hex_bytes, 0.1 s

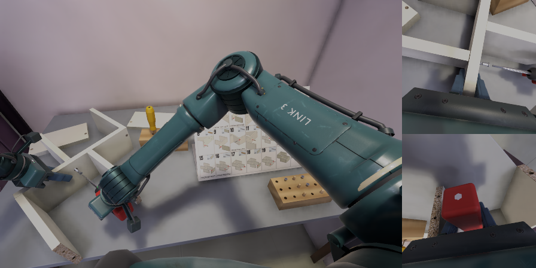R -254 506 271, -45 85 27, -58 -4 -82, 42. L -434 498 355, 30 86 42, 81 0 -58, 21. Base. Head -22 42. Camera 581, 0 67 74, 100 0 0

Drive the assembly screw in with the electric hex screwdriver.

800800800800800800B5A800800800800800800FFF800800800800800
